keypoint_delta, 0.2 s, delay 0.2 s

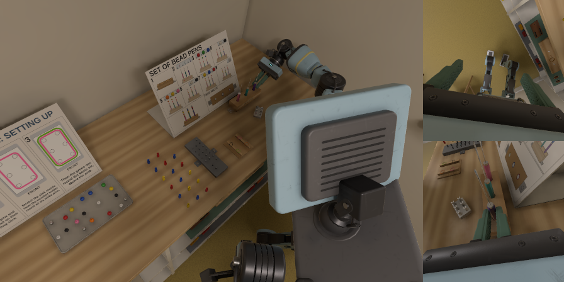R 285 893 915, -60 57 -56, -69 -2 72, 11. L 123 697 73, 0 100 0, 10 0 100, 110. Base. Camera 1741, 7 83 55, 100 -8 0

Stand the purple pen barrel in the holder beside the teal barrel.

R499500499514500486487499515 L500500500 B500500500
